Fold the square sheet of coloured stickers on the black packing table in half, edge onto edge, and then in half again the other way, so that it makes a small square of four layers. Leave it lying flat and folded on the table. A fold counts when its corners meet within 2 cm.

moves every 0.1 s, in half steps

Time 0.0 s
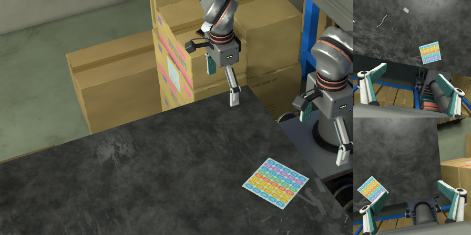C543 R512762558500600500463500593144e499691641 L567738478500600500462500593144e647659458

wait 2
L503502496500498500500
L508502489500494500500
L512506480501490502500
L516508471501484502500
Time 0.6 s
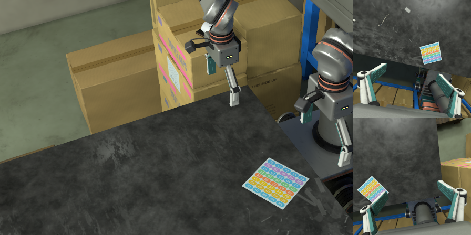C543 R511762558500600500463500593144e499691641 L567738477500600500460500592144e649660458

L522512465502480504500
L526518461502476504500
L532524458504472503500
L535532456504468503500
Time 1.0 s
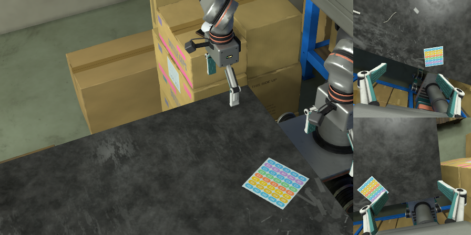C543 R512762558500600500463500593144e499691641 L571741471498600501449498586144e656666456

L534538459506466503500
L534548461508466502500
L531556469510466501500
L525566479512466500500e538588486
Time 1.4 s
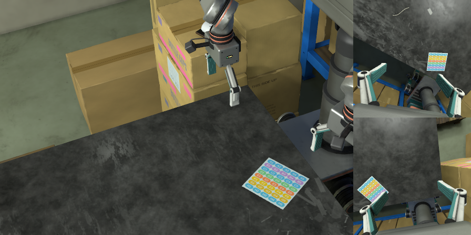C543 R512762558500600500463500593144e499691641 L577748464495600505433493574144e664677454

L518572490513468500500e526594486
L508580502513470500500e515604485
L497584515515474499500e501608486
L486586528515478499500
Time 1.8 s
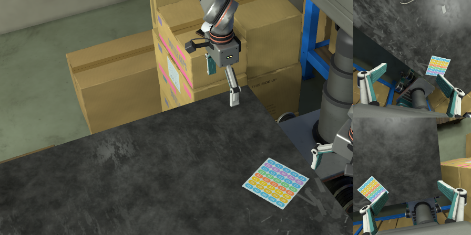C543 R512762558500600500463500593144e499692641 L579760463493599513421487560144e667693451

L475586541514484497500e472612486
L462582552513488495500e457610487
L451576565511492494500e439604488
L442570573506496494500e426592490
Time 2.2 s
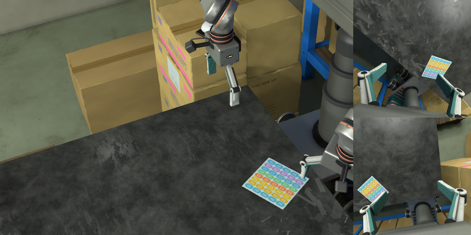C543 R512762558500600500463500593144e499691641 L574774471494598520416484552144e662711449

L437562577504500495500e415580494
L434554579500502496500e407568496
L434544579497506495500e401552497
L433536577494508497500e398542501
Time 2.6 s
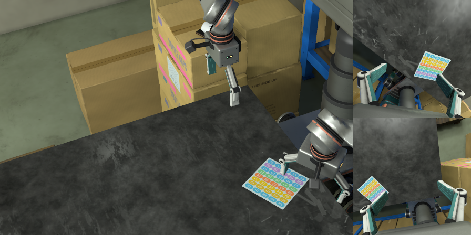C543 R512762558500600500463500593144e499691641 L564784484498598521416487552144e647724449

L434528572490510499500e397528504
L441522566487510498500e403520505
L447516561486510499500e404508507
L452510554484510500500e409500509
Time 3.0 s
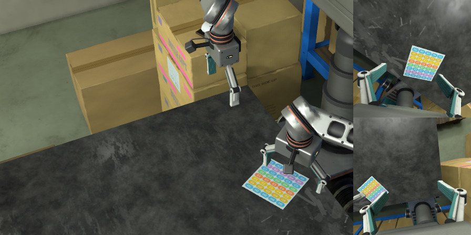C543 R512762558500600500463500593144e499691641 L554788495501599515418492557144e630728450

L457506546484510500500e417496511
L461504537485510501500e426488511
L466502530485508501500e437486509
L472502524486506503500e447484508
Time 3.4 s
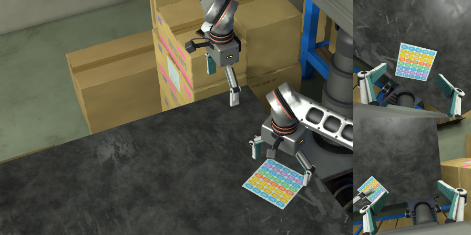C543 R512762558500600500463500593144e499691641 L547789502501600506422497562144e617726452

L478500519488506502500
L484500513
L490498507496502500500
L495500503
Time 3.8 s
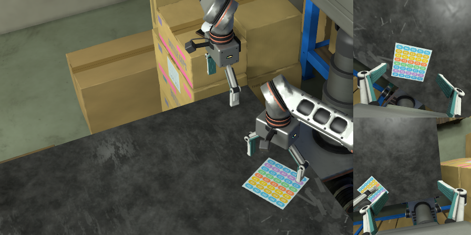C543 R512762558500600500463500593144e499691641 L544789505500600501423500564144e611725453

hold
hold
hold
L500512500500500500485
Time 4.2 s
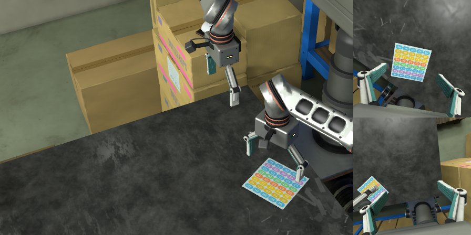C543 R512762558500600500463500593144e499691641 L544789505500600500423500564144e610725453

L500526500
L500542500
L500552500
L500552500
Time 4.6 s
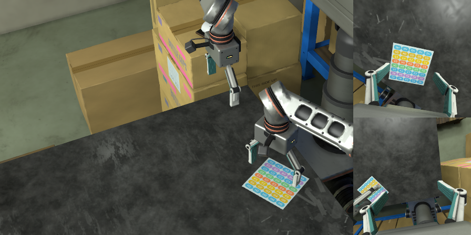C543 R512762558500600500463500593144e499691641 L544795505501600500423500564129e611728454

L502548499
L500542500
L500538500
L500528500
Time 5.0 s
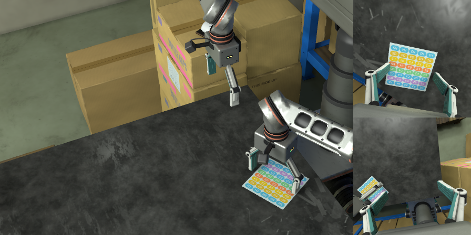C543 R512762558500600500463500593144e499691641 L544802505501600500423500564129e611732455

L500520500498500501492
hold
L500504500501500502482
L501506497
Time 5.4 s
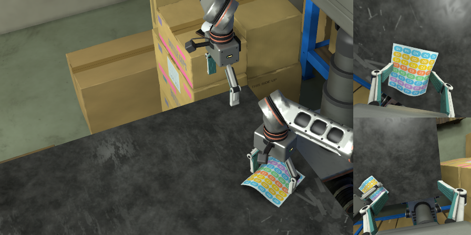C543 R512762558500600500463500593144e499691641 L543802505500600500423500564112e611732455

L504508495500500500490
L503506496500500500490
L505506497499500498493
hold
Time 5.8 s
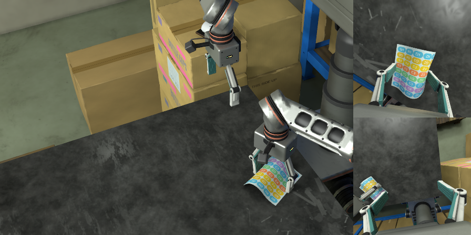C543 R512762558500600500463500593144e499691641 L543802505499600500423499564098e611732455

hold
hold
L505500497499500498490
L505494497499500498490
L505492497499500498490
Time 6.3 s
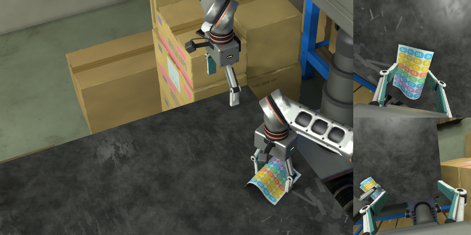C543 R512762558500600500463500593144e499691641 L544801505500600500423500564089e611731455

L502488499500500500490
L500488500500500500490
L500486500500500500490
L500488500500500500490
